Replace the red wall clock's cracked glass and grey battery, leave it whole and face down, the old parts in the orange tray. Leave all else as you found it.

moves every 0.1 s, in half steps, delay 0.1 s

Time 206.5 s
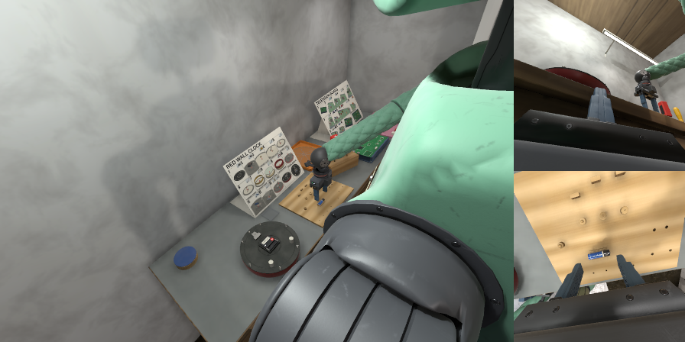C536 R545707465500600500569500572062e660596472 L512729385475412541585500552000e501696269

R502550496
R503550497
R504532502
R503518500
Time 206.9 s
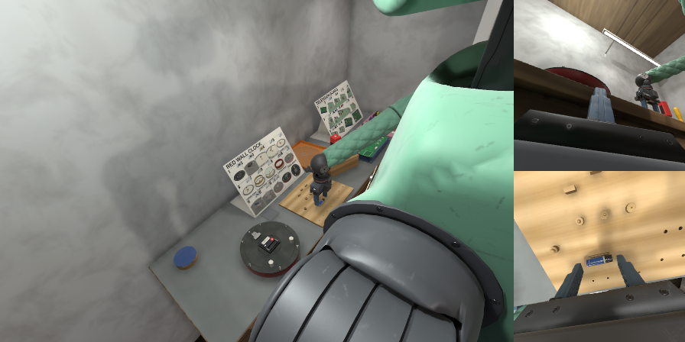C536 R545716465500600500569500572062e658600472 L512729385475412541585500552000e501696269

R502506499501498502500
hold
R503498500500500500460
R503500500500500500460
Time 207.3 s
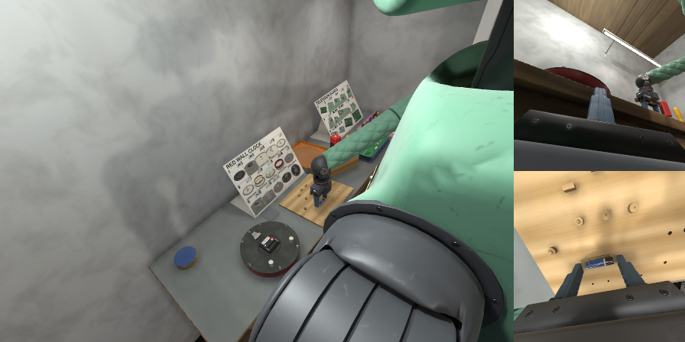C536 R545717464500600500568500573062e657601472 L513729385475412541585500552000e501696269

R503500500500500500460
R503500500500500500460
R503500500500500500490
R503500500500500500490
R503496500500500500490
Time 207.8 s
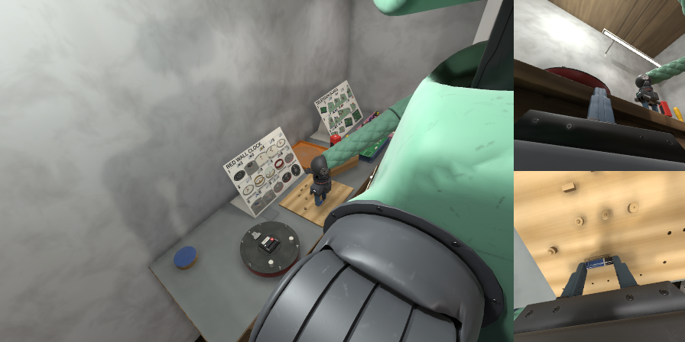C536 R545717464500600500568500573048e657601472 L513729385475412541585500552000e501696269

R503478500
R503458500
R503454497
R503462500
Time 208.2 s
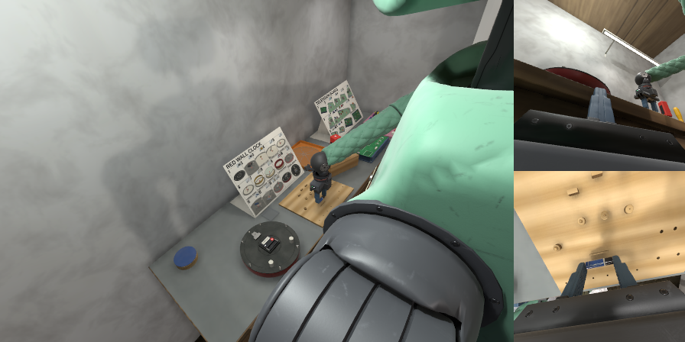C536 R545710464500600500568500573048e659598472 L513729385475412541585500552000e501696269

R503480500
R503494500
hold
hold
R476488473e465522512
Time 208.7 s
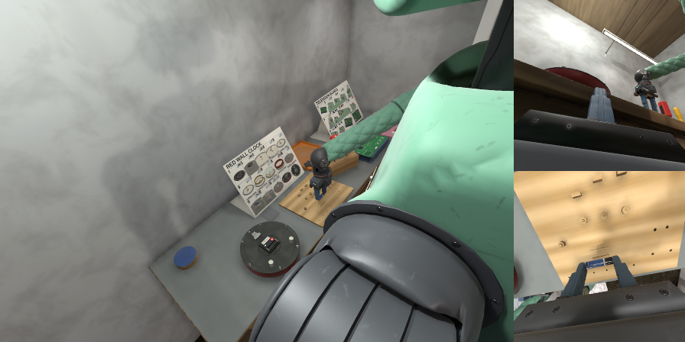C536 R545707464500600500568500573048e660597472 L512729385475412541585500552000e501696269

R446476444
R426468427
R418466415
R414468410
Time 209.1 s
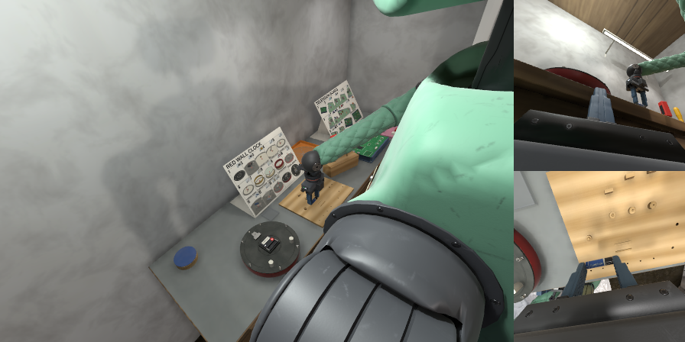C536 R532702452500600500568500573048e652602474 L512729385475412541585500552000e501696269

R414472413e394566512
R414478413e386566509
R416488412498498501500e381570500
R414496410e374574492
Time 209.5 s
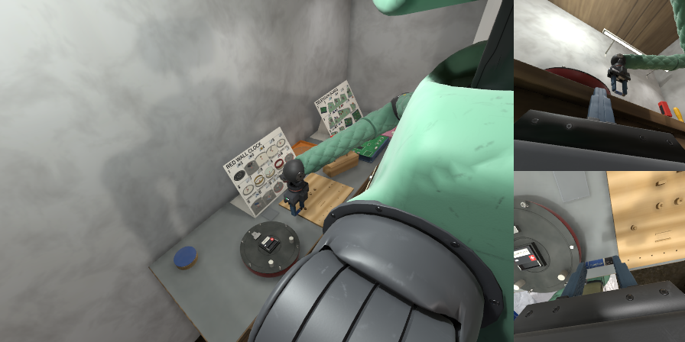C536 R510696430500600500568500573048e627619477 L512729385475412541585500552000e501696269

R413502409e368574485
R416508412e370568478
R419512416501498502500
R438512435
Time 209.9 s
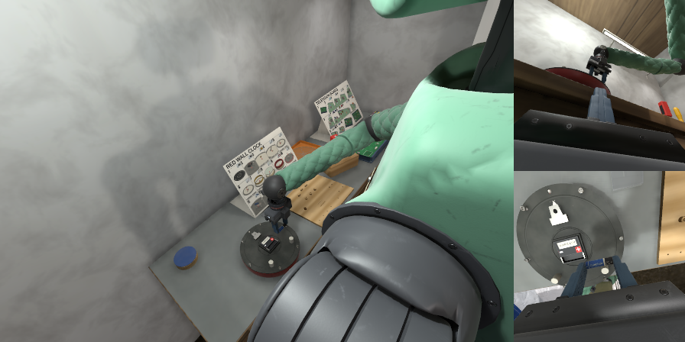C536 R492697414500600500568500574048e607631474 L512729385475412541585500552000e501696269

R457516450
R478524474
R495528491
R502520499
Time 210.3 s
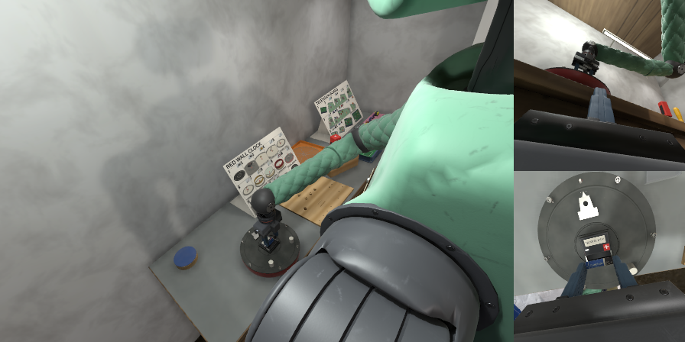C536 R483703405500600500567500574048e593640469 L513729385475412541585500552000e501696269

hold
hold
hold
hold
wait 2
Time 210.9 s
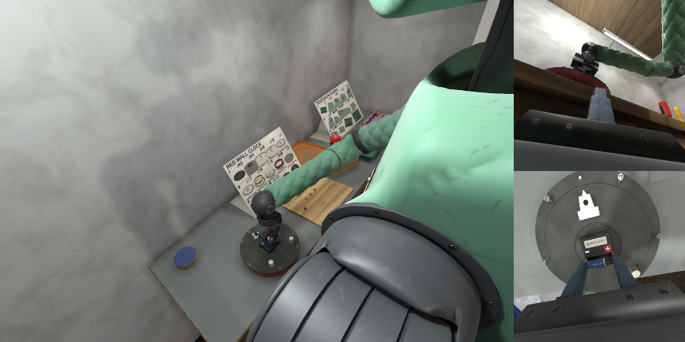C536 R483704405500600500567500574048e593640469 L512729385475412541585500552000e501696269

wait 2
R503506500
R504514502499500498500
R504516502
R503514500
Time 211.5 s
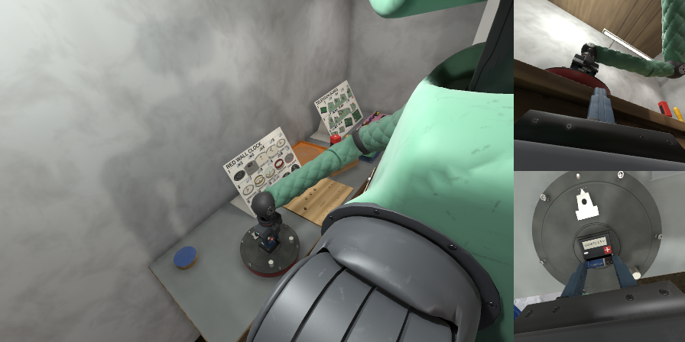C536 R483706405500600500567500574048e593641468 L512729385475412541585500552000e501696269

R503514500
R503514500
hold
hold
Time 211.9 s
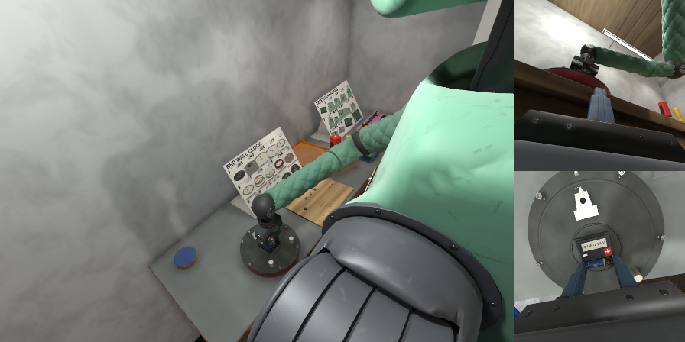C536 R484707405501600500567499574048e593641468 L513729385475412541585500552000e501696269

hold
R503498500e486496502
R503488500
R503480500
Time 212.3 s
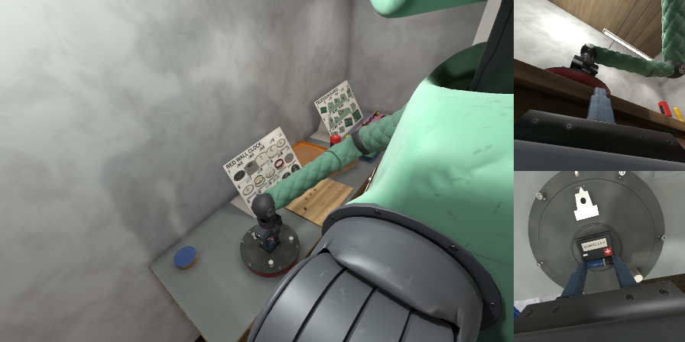C536 R483707405500600500567500574048e593641468 L512729385475412541585500552000e501696270

R504478499
R504486499
hold
hold
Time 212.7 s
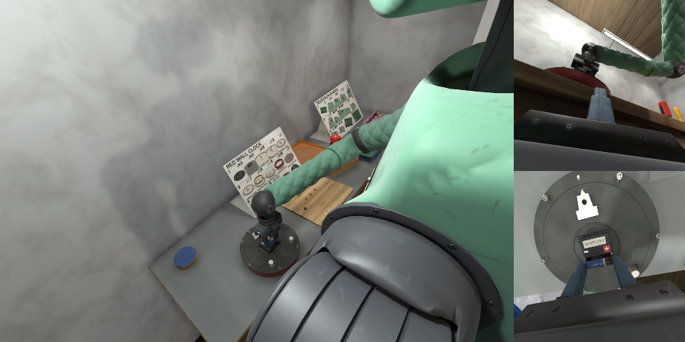C536 R484704405500600500567500574048e593640469 L513729385475412541585500552000e501696269

hold
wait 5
R502506499
R502512499501500502500
R502516499
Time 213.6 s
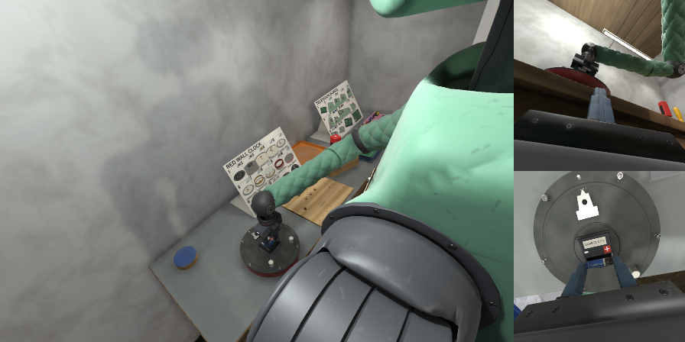C536 R483705405500600500567500574048e593640469 L512729385475412541585500552000e501696269

R502514499
R503514500
R503512500
R503508500
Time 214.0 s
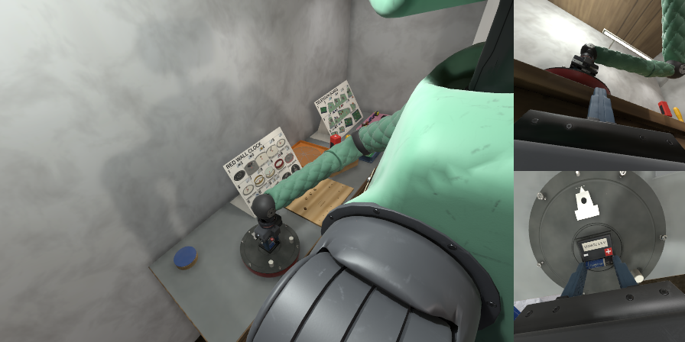C536 R483708405500600500567500574048e593641468 L512729385475412541585500552000e501696269

hold
hold
R503500500500500500514
R503500500500500500512
hold
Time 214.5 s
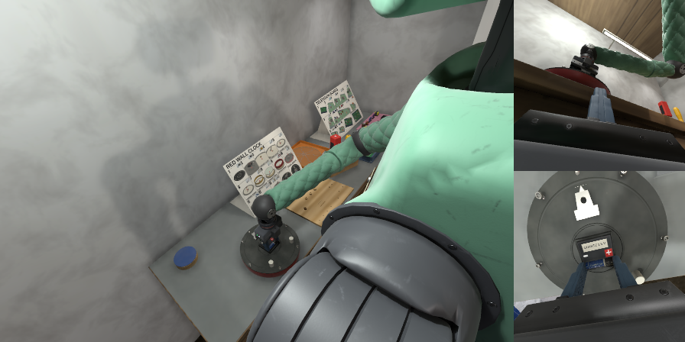C536 R483708405500600500567500574048e593641468 L512729385475412541585500552000e501696269

hold
R503494500
R504468505
R502440514500500500522
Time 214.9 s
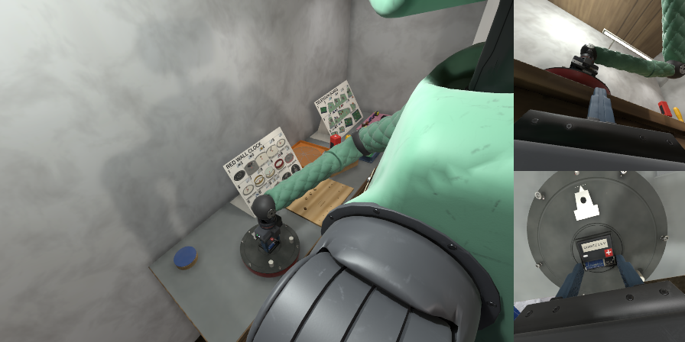C536 R483708405500600500567500574060e593641468 L512729385475412541585500552000e501696269

R500420540e490458528
R501412565
R501410587
R502422594500502500500
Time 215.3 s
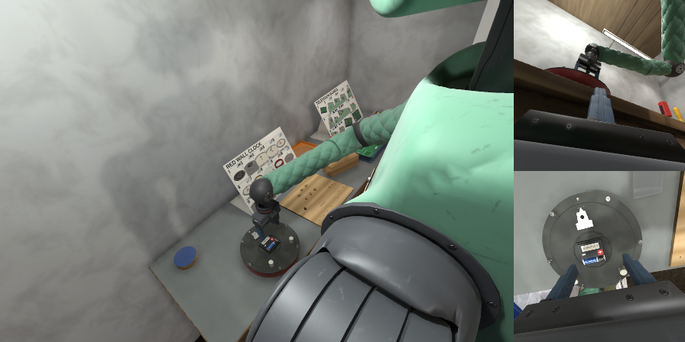C536 R483692413500600500567500574082e595633474 L512729385475412541585500552000e501696269

R500462603
R500514606500502500500
R500558601e511494504
R500586582e500510494
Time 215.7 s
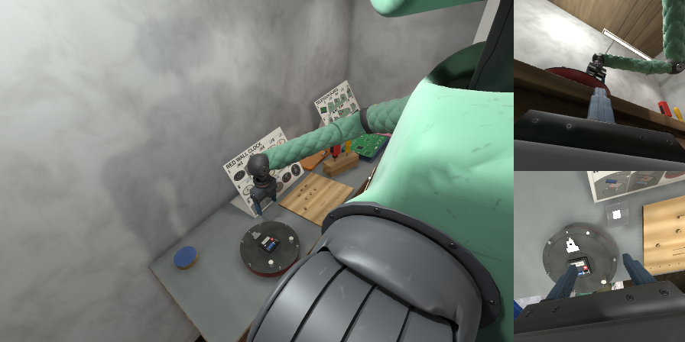C536 R483684435500600500568500573082e603623479 L513729385475412541585500552000e501696269

R501598571e492522488
R501596562e488526486
R502578548501502502500e481526487
R503556537
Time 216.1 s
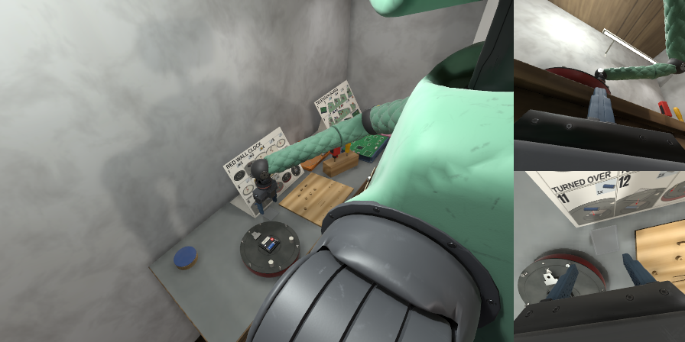C536 R483706453500600500568500573082e606626477 L512729385475412541585500552000e501696269

R503532519
R502512506
hold
hold
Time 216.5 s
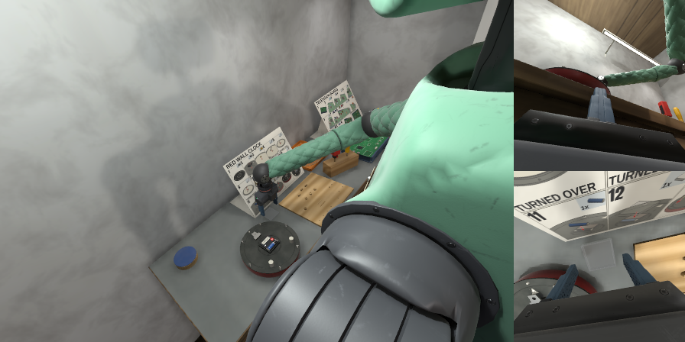C536 R483712457500600500569500572082e606627476 L513729385475412541585500552000e501696269

hold
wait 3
R503526500
R503550500
R503546500499500498500
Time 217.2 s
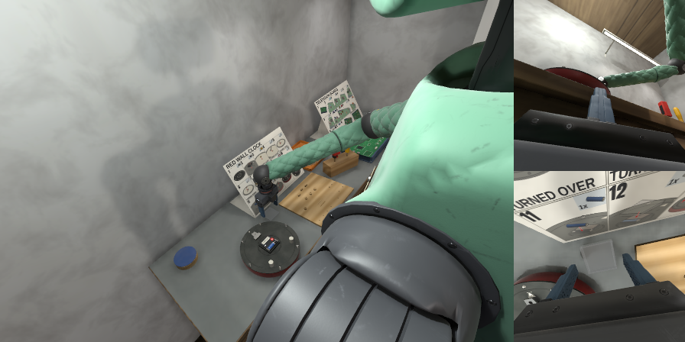C536 R483716457500600500569500572082e606628476 L513729385475412541585500552000e501696269

R503530500
R503516500
hold
hold
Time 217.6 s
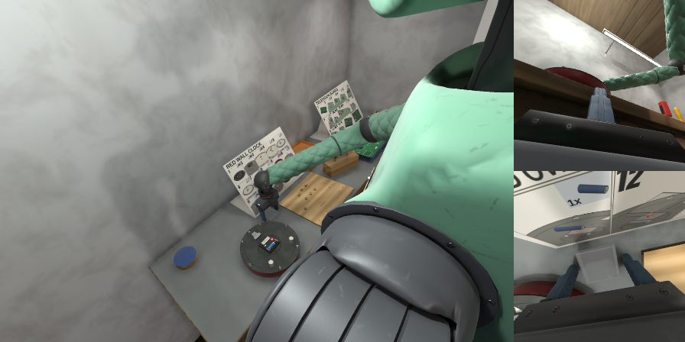C536 R483722457501600499569500572082e604631474 L512729385475412541585500552000e501696269

R503500500501500502460
R503500500501500502460
R503500500500500500460
R503498500500500500460
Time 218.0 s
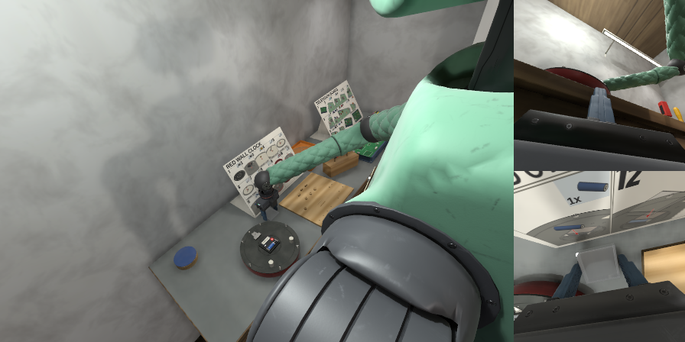C536 R483722457500600500569500572062e605631474 L513729385475412541585500552000e501696269

R503498500500500500490
R503500500500500500490
R502496499500500500490
R502476499
R503456500
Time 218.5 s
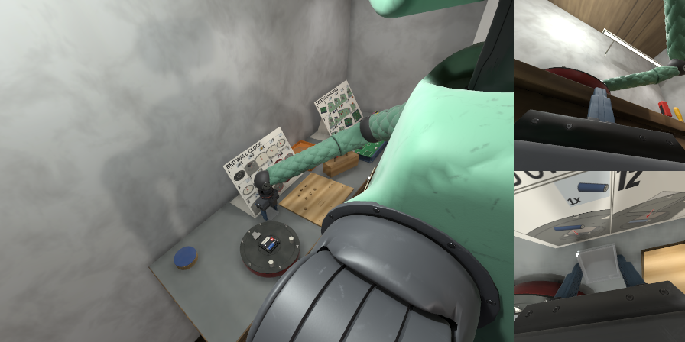C536 R483722457500600500569500572062e604631474 L512729385475412541585500552000e501696269

R504454502e485484510
R503462500
R502478499
hold
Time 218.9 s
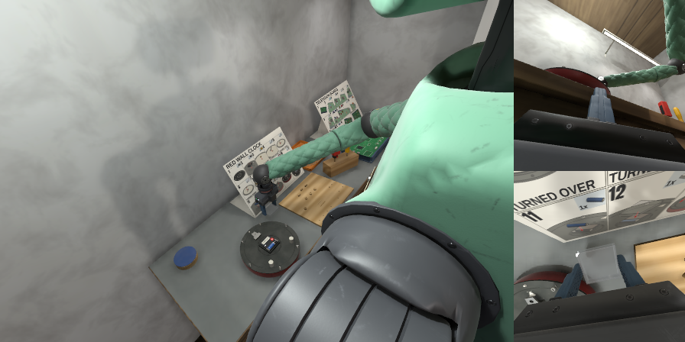C536 R483712457500600500569500572062e605627476 L513729385475412541585500552000e501696269

R503500500
hold
R503494497
R502464477
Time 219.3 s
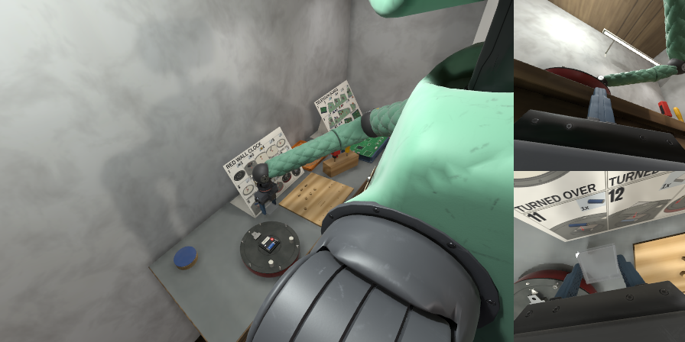C536 R483712457501600500569500572062e605627476 L512729385475412541585500552000e501696269

R502428456
R501402441500498500500
R499394432e467482510
R499396419e455486510
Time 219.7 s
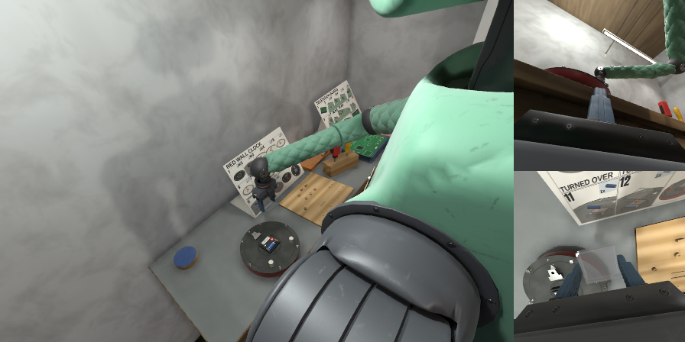C536 R482692445500600500568500573062e604623479 L513729385475412541585500552000e501696269

R499416408
R500468397499498498500
R499526392
R499566401500498500500
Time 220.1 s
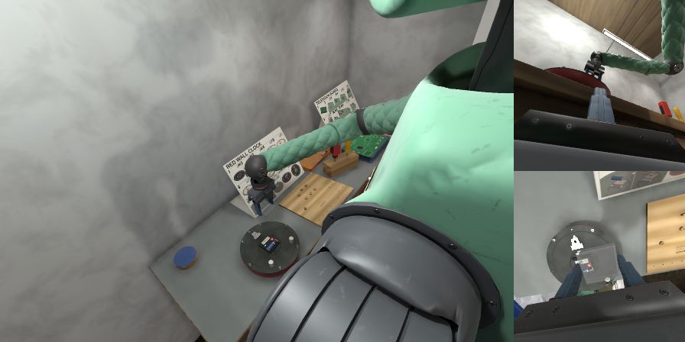C536 R481685423501600500568499573062e596627477 L512729385475412541585500552000e501696269

R499580416
R502574438e465546469
R503558461
R503548479
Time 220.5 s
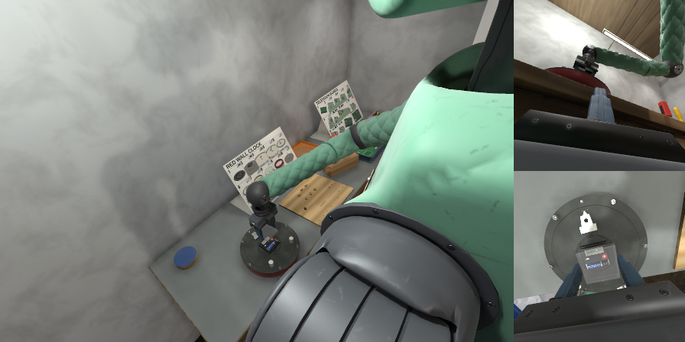C536 R480700409501600500567499574062e591637470 L513729385475412541585500552000e501696269

R502536490
R503520497
R503506500
hold
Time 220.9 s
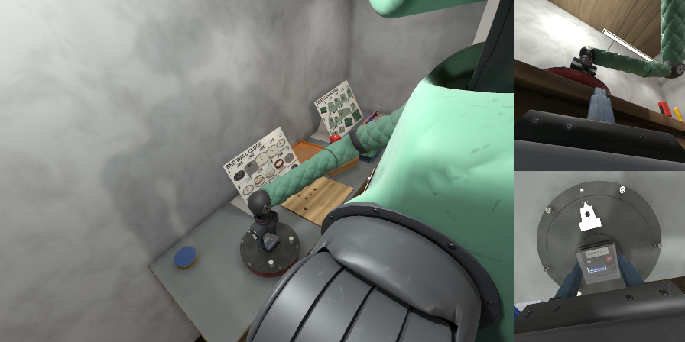C536 R480705408500600500567500574062e591640469 L513729385475412541585500552000e501696269

hold
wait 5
R503506500500498500500
R501512502
R502514499
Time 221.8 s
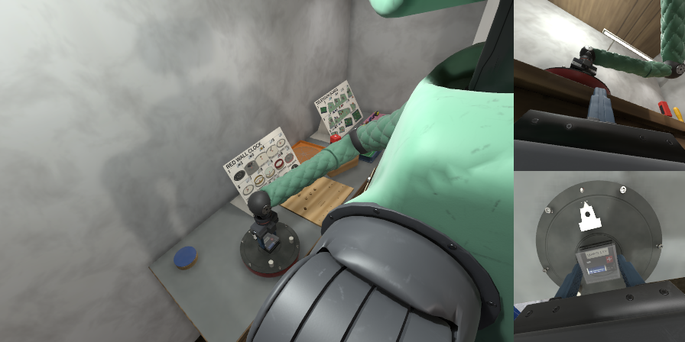C536 R480706408501600500567500574062e591640469 L512729385475412541585500552000e501696269

R502512499
R503512500
R504510502
R504506499
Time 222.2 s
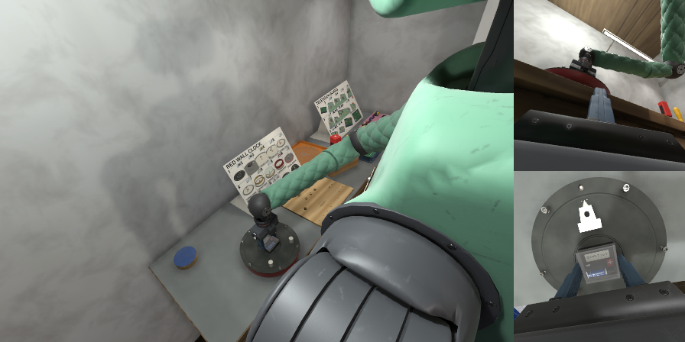C536 R480709408500600500567500574062e591641468 L512729385475412541585500552000e501696269

hold
hold
R503504500
R503498500
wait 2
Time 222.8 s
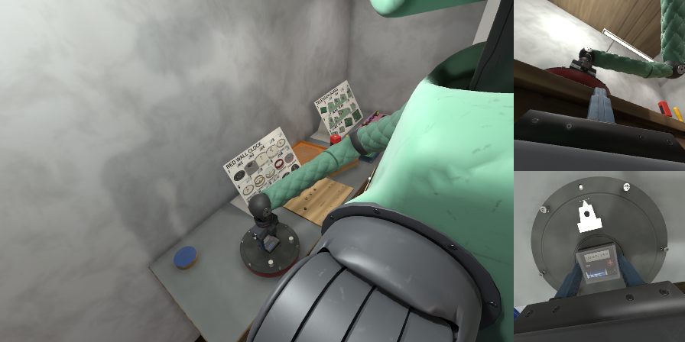C536 R480709408500600500567500574062e591641468 L512729385475412541585500552000e501696269

hold
R503500500500500500517
hold
hold
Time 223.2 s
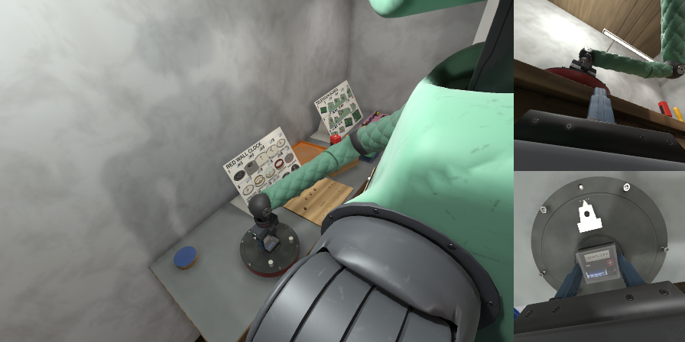C536 R480709408500600500567500574070e591641468 L513729385475412541585500552000e501696269

hold
R503498500
R504480502
R507452505
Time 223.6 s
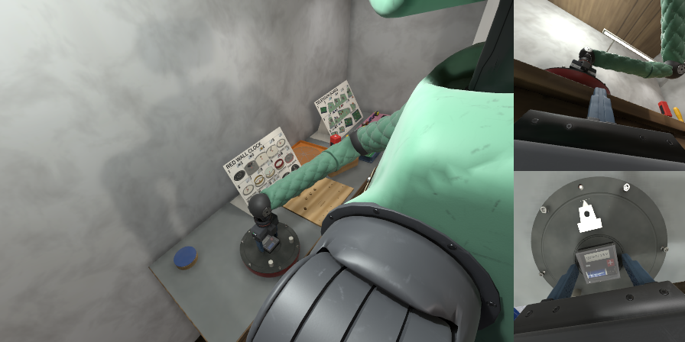C536 R480708408500600500567500574079e591641468 L512729385475412541585500552000e501696269

R525432526500492500500 L506500495491506502500
R548432556500482500493 L511504485477514504500
R564436577500478500500e562428544 L513508478466520506500
R572436586500476500500 L513508475458524507500
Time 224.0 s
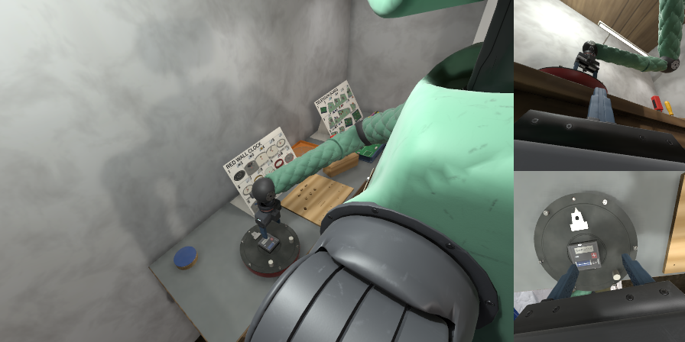C536 R489693419500600500558500581072e602629476 L514729383482419556590510544000e495695258

R573438587500474500500 L507502475454524505500
R572444586500476500500 L499494477453520507500
R573444590500476500500 L486480481451518505500
R573444590499474498500 L476466484450514504500
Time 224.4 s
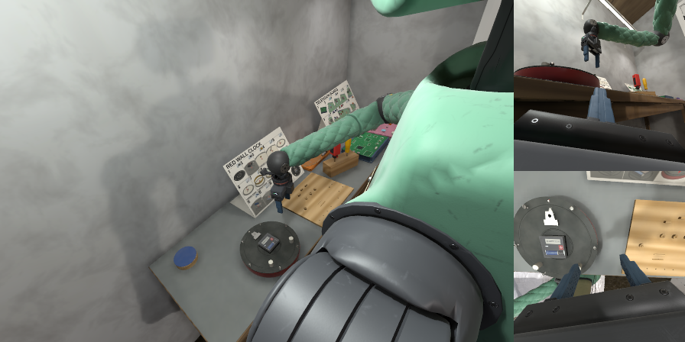C536 R504680437499600500542500591072e624611481 L513728378495443582594525523000e480688236

R576446593499474498500e576424508 L471458485449512502500
R576450590500476500500e574426502 L470456487449512502500
R576454590500476500500 L466458485450510504500
R576460593500474500500 L466460482450510504500
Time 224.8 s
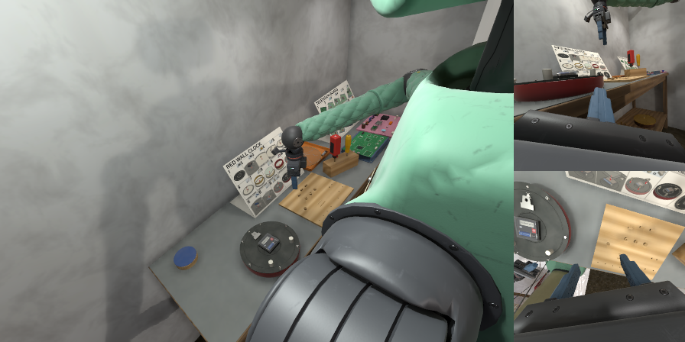C536 R521669457500600500523500597072e646593480 L506718375504478597594533504000e468676214

R580464598500472500500 L453454477457508500500
R581470597500472500500 L440446470468504496500
R580476598502474499500 L429442467473500494500
R580482598502474499500 L423442466476496494500
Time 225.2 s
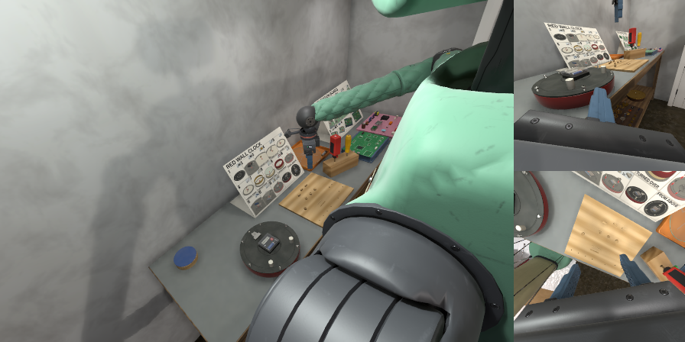C536 R536662476500600499505501600072e660582476 L495709370508503600595531492000e465668201

R582488598500472500500 L424438476476496494500
R580494595500472500500 L432436492475498493500e610518474
R577496592501474502500 L449436518475500490500e616548521
R580498598501474502500 L467434547474502483500e597572572
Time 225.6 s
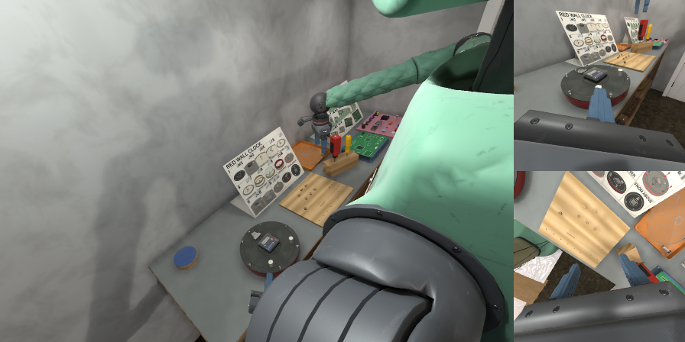C536 R556659499500600500481500598072e675570467 L477693368508524597597522486000e489668190

R578502596502474499500 L488440571475504480500e553580610
R574502595502474499500 L498444584476506481500e516576629
R568500584500476500500 L504450578480506483500e491564624
R558498566500480500500 L509462559484504488500e477546602
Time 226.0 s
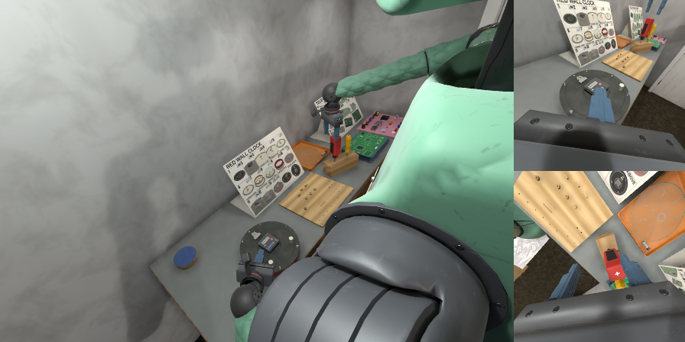C536 R570660518500600500464500593072e679566464 L476682383516537591598507480000e498681208

R542498543502486499500 L509472537489502491500e476528573
R521496519 L506484516e480512541
R507498502 Le484504519
hold
